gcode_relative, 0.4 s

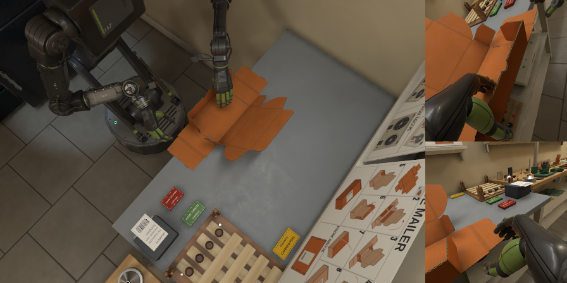R 426 -144 849, 66 32 -68, 54 -83 13, 62, tips 15 8 124, 21 86 125, 4 85 125, -12 86 122, -27 88 109. L 473 123 819, -3 3 -100, -73 68 4, 94, tips 16 5 124, 21 -103 125, 4 -104 125, -13 -103 122, -28 -102 103. Base. Camera 802 -403 1982, -17 27 -95, 80 60 3

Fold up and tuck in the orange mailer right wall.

T1 G91 G1 X-6.8 Y-14.4 Z-54.6 A10.8 B-3.2 C-29.3 S62.5
T2 G91 G1 X-0.3 Y0.3 Z0.1 A0.0 B0.0 C0.0 S92.3
